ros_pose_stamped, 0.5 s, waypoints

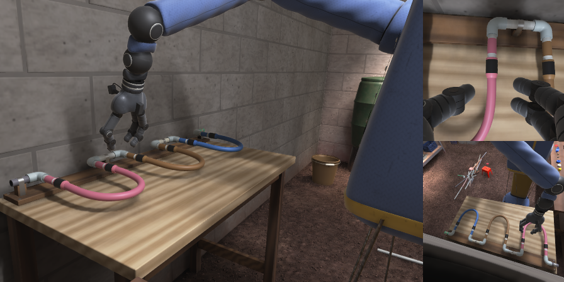R 808 242 155, 38 -2 -93, 13 -99 7, 51, tips 0 -37 177, 15 36 178, -15 36 178. Base. Camera -27 760 395, 65 -72 -24, -74 -67 4
pose: {position: {x: 0.8083, y: 0.2422, z: 0.1552}, orientation: {x: 0.978, y: 0.073, z: 0.192, w: 0.023}}
gripper: {position: 0.0506}
thumb: {thumb_x: 0.0000, thumb_y: -0.0371, thumb_z: 0.1766}
index: {index_x: 0.0152, index_y: 0.0361, index_z: 0.1781}
middle: {middle_x: -0.0152, middle_y: 0.0359, middle_z: 0.1782}
base: {forward: 0.0000, left: 0.0000, turn_left: 0.000}

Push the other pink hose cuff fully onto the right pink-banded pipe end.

pose: {position: {x: 0.7356, y: 0.2267, z: 0.2097}, orientation: {x: 0.979, y: 0.073, z: 0.188, w: 0.025}}
gripper: {position: 0.0511}
thumb: {thumb_x: 0.0000, thumb_y: -0.0372, thumb_z: 0.1759}
index: {index_x: 0.0152, index_y: 0.0362, index_z: 0.1780}
middle: {middle_x: -0.0152, middle_y: 0.0361, middle_z: 0.1783}
